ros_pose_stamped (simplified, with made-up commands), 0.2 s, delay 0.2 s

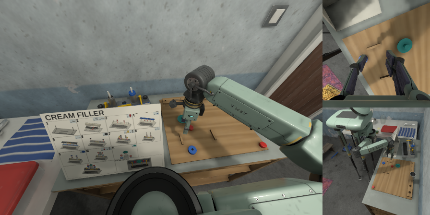R 511 -161 907, 0 0 -100, 94 -34 0, 52. Base. Head -7 47. Camera 235 -10 1342, 68 -9 -73, -13 -99 0
pose: {position: {x: 0.5109, y: -0.1610, z: 0.9066}, orientation: {x: -0.818, y: -0.575, z: 0.000, w: 0.001}}
gripper: {position: 0.0518}
base: {forward: 0.0000, left: 0.0000, turn_left: 0.000}
head: {pan: -0.126, tilt: 0.820}

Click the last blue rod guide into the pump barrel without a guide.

pose: {position: {x: 0.4468, y: -0.1854, z: 0.8784}, orientation: {x: -0.839, y: -0.544, z: 0.003, w: 0.000}}
head: {pan: -0.124, tilt: 0.820}
